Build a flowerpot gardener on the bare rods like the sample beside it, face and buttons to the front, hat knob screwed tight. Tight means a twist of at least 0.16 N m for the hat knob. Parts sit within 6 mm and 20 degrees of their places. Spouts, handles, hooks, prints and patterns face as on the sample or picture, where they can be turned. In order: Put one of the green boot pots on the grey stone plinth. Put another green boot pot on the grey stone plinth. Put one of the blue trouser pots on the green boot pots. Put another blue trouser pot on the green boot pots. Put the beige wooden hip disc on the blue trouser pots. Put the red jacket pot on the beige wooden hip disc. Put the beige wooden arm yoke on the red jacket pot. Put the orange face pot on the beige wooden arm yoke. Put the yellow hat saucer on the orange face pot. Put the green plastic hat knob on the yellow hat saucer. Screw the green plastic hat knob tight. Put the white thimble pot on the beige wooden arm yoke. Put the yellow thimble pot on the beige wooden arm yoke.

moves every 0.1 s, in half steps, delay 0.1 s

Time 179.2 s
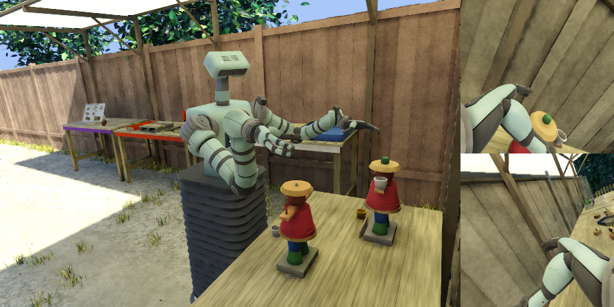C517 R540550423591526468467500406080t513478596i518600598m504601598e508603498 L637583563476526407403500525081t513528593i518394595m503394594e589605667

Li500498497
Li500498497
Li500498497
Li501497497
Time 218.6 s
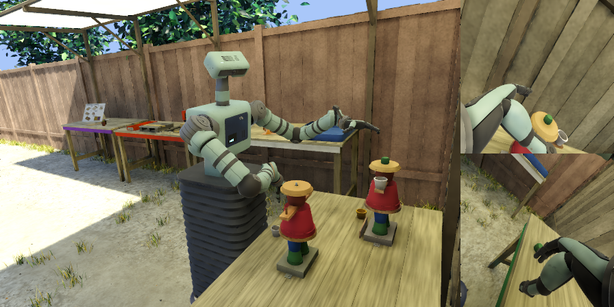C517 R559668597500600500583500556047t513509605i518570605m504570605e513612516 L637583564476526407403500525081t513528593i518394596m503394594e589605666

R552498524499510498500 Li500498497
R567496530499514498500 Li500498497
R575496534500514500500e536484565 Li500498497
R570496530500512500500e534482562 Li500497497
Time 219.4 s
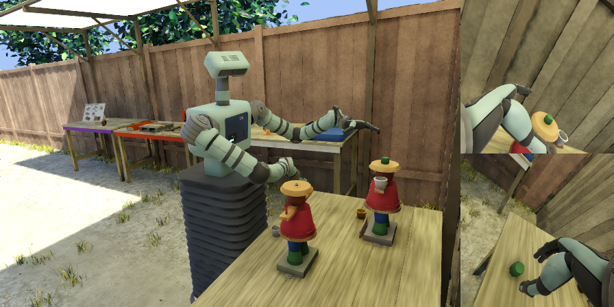C517 R583668608499600500590501543047t513509605i518570605m504570605e524607537 L637583564476526407403500525081t513528593i517395596m503394594e589605666

R501496502 Li501497497
Li500497497
Li500497497
Li500497497
Li500497497
R497496500500502500500 Li500497497
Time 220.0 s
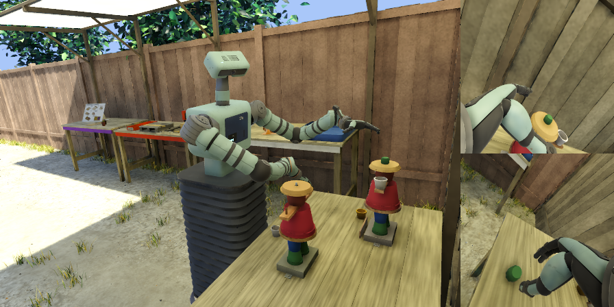C517 R584668609500600500590500543047t513509605i518570605m504570605e524607537 L637583564476526407403500525081t513528593i518394595m503394594e589605666

Li500497497
R497498500500500500500 Li500498497
Li500498497
Li501498497
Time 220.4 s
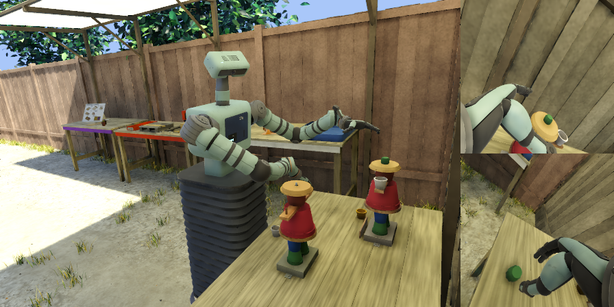C517 R584668609500600500591500542047t513509605i518570605m504570605e524607537 L637583564476526407403500525081t513528593i517395596m503394594e589605666

Li501497497
Li501497497
Li500497497
Li500497497
Li500497497
Li500497497
Li500497497
Li500497497
Li500497497
Li500497497
Li500497497
Li500498497
Li500498497
Li500498497
Li501497497
R497500500 Li501497497
R497506502 Li501497497
R496518505 Li500497497
R495528506 Li500497497
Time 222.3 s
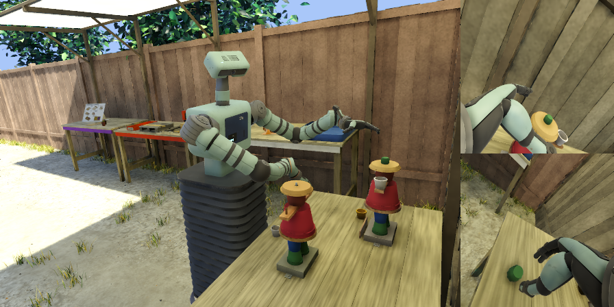C517 R584670609500600500591500542047t513509605i518570605m504570605e524607538 L637583564476526407403500525081t513528593i518395596m503394594e589605666

R493534508 Li500497497
R493536508 Li500497497
R496530505 Li500497497
R495522504 Li500497497
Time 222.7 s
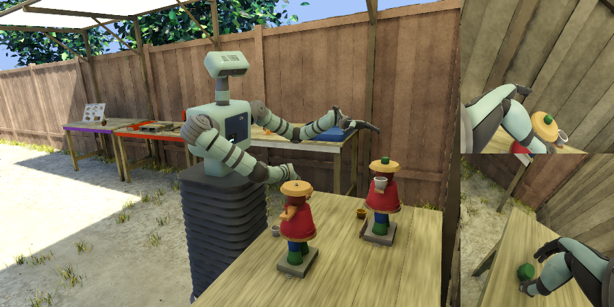C517 R583678611500600500591500542047t513509605i518570605m504570605e522610542 L637583564476526407403500525081t513528593i518394596m503394594e589605666

R496512501 Li500497497
Li500497497
Li500497497
Li500498497
Li500498497
Li500498497
Li501497497
Li501497497
Li501497497
Li500497497
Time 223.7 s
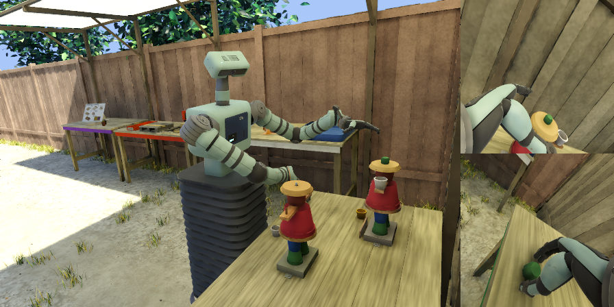C517 R583681611500600500591500542047t513509605i518570605m504570605e521611544 L637583564476526407403500525081t513528593i517394596m503394594e589605666

Li500497497
Li500497497
Li500497497
Li500497497
Li500497497
Li500497497
Li500497497
Li500498497
Li500498497
Li500498497
Li501497497
Li501497497
Li500497497
Li500497497
Li500497497
Li500497497
Li500497497
Li500497497
Li500497497
Li500497497
R499492498 Li501497497
R499482498 Li501497497
R498470494 Li500498497
R497454490e513484470 Li500498497
R484446482500496500500 Li500498497
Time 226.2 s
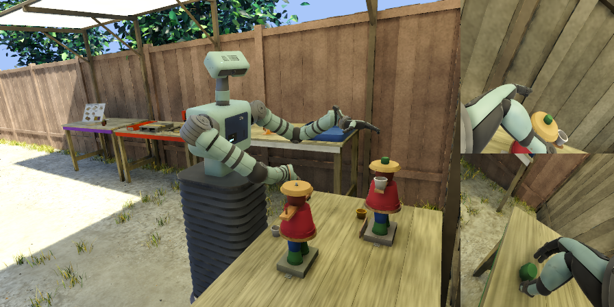C517 R583677610500600500591500542047t513509605i518570605m504570605e522610542 L637583564476526407403500525081t513528593i518394595m503394594e589605666

R456456471500492500500 Li500497497
R430470462500488500500 Li500497497
R414486461500484500500 Li500497497
R417496465500484500500 Li500497497
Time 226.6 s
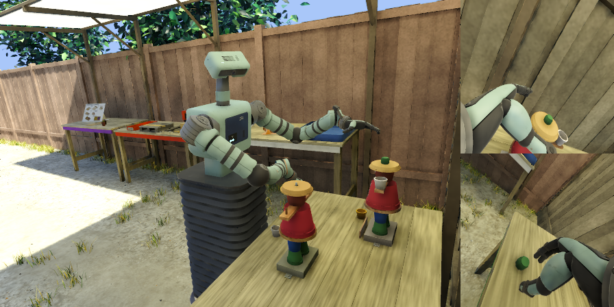C517 R573668603501600500587499549047t513509605i518570605m504570605e519610524 L637583564476526407403500525081t513528593i517395596m503394594e589605666

R429498471500486500500e475500446 Li501497497
R443500477500490503500 Li501497497
R461500484500494503500 Li500497497
R476498491 Li500497497
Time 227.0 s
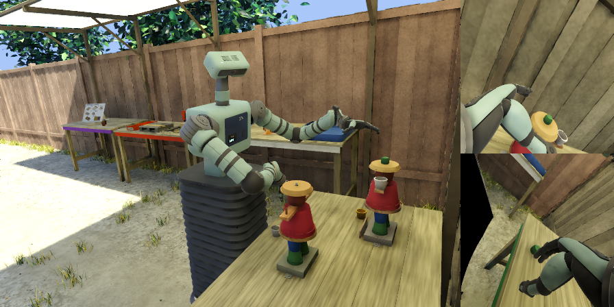C517 R559668597500600500583500556047t513509605i518570605m504570605e514611515 L637583564476526407403500525081t513528593i518394596m503394594e589605666

R489498496500498500500 Li500497497
R496498498 Li500497497
Li500497497
Li500498497
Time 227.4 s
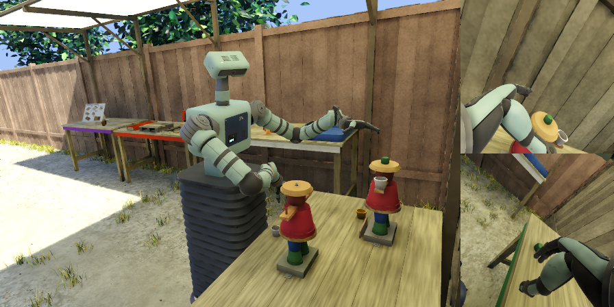C517 R557668597500600500582500557047t513509605i518570605m504570605e514611514 L637583564476526407403500525081t513528593i517395596m503394594e589605666

Li500498497
Li500498497
Li501497497
Li501497497
Li500497497
Li500497497
Li500497497
Li500497497
Li500497497
Li500497497
Li500497497
Li501497497
Li501497497
Li500498497
Li500498497
Li500498497
Li500497497
Li500497497
Li500497497
Li500497497
Li500497497
Li501497497
Li501497497
Li500497497
Li500497497
R500498500 Li500497497
R509498506500502500500 Li500497497
R523496511500504500500 Li500498497
R539496519500508500500 Li500498497
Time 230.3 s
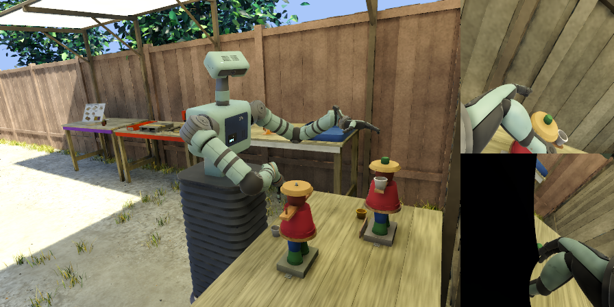C517 R560668598500600500583500556047t513509605i518570605m504570605e515610516 L637583564476526407403500525081t513528593i517394595m503394594e589605666

R553498525500510500500 Li500498497
R568496532500512500500 Li501497497
R574496532500514500500 Li501497497
R567496530500514497500 Li500497497
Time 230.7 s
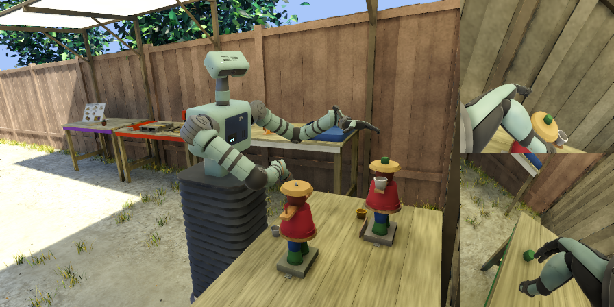C517 R573668603499600500587501549047t513509605i518570605m504570605e519610524 L637583564476526407403500525081t513528593i518395596m503394594e589605666

R553496525500512497500e522486553 Li500497497
R537496517 Li500497497
R522496509500504497500 Li500497497
R508496504 Li500497497
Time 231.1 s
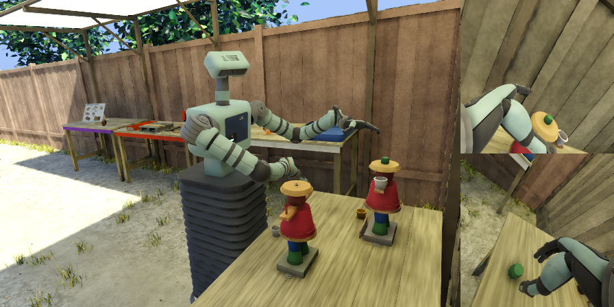C517 R584668608499600500590501543047t513509605i518570605m504570605e524607536 L637583564476526407403500525081t513528593i518395596m503394594e589605666

R501496502500502500500 Li500497497
R497498500 Li500497497
Li500497497
Li501497497
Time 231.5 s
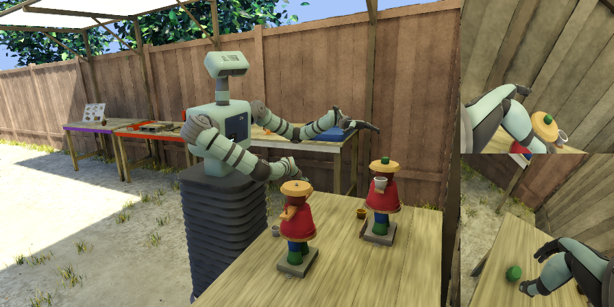C517 R584668609500600500591500542047t513509605i518570605m504570605e524607538 L637583564476526407403500525081t513528593i518394595m503394594e589605666

R497496500 Li501497497
Li500498497
Li500498497
Li500498497
Li500497497
Li500497497
Li500497497
Li500497497
Li501497497
Li501497497
Li500497497
Li500497497
Li500497497
Li500497497
Li500497497
Li500498497
Li500498497
Li500498497
Li501497497
Li501497497
Li500497497
Li500497497
R497500500 Li500497497
R497512502 Li500497497
R495524506 Li500497497
R494538509 Li500497497
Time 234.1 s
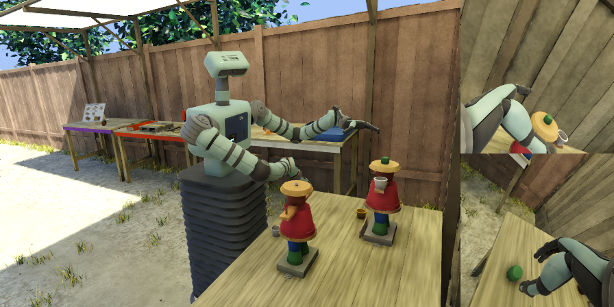C517 R584670609500600500591501542047t513509605i518570605m504570605e524607538 L637583564476526407403500525081t513528593i518394596m503394594e589605666

R493544510 Li500497497
R493538508 Li501497497
R495526504 Li501497497
Li500498497
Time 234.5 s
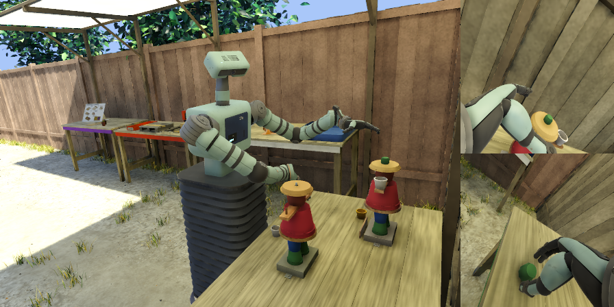C517 R583679611499600500591501542047t513509605i518570605m504570605e522610543 L637583564476526407403500525081t513528593i517394595m503394594e589605666

R497500500 Li500498497
Li500498497
Li500497497
Li500497497
Li500497497
Li500497497
Li500497497
Li501497497
Li501497497
Li500497497
Li500497497
Li500497497
Li500497497
Li500498497
Li500498497
Li500498497
Li501497497
Li501497497
Li500497497
Li500497497
Li500497497
Li500497497
Li500497497
Li500497497
Li500497497
Li500497497
Li501497497
Li501497497
Li500498497
R498488497 Li500498497
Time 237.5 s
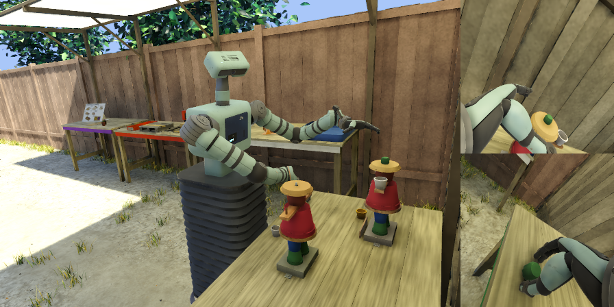C517 R583681611500600500591500542047t513509605i518570605m504570605e521611544 L637583564476526407403500525081t513528593i518394595m503394594e589605666

R499478496 Li500498497
R498462491 Li500497497
R495448486500498500500e514482465 Li500497497
R472450479502494499500e506486444 Li500497497
